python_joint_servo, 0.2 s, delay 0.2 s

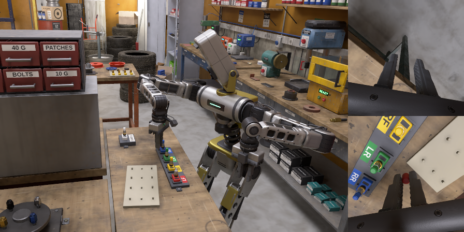R joints 105 19 -96 93 -76 88 -44, 432 -32 124, -1 -1 -100, 90 44 -1, 13. L joints 98 90 -84 125 -82 101 -135, 310 371 122, 0 0 -100, -15 99 0, 29. Torso joints 393. Base. Camera 1166 985 757, -58 -73 -36, -79 61 4
right.servo_j([1.830, 0.329, -1.682, 1.618, -1.324, 1.543, -0.761])
right.gripper.move(0.013)
left.servo_j([1.703, 1.571, -1.462, 2.180, -1.430, 1.768, -2.365])
left.gripper.move(0.029)
torso.move(0.393)
base.move(0.000, 0.000, 0.000)

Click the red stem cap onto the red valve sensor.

right.servo_j([1.821, 0.003, -1.680, 1.309, -1.301, 1.537, -0.745])
right.gripper.move(0.000)
left.servo_j([1.703, 1.572, -1.462, 2.180, -1.430, 1.766, -2.365])
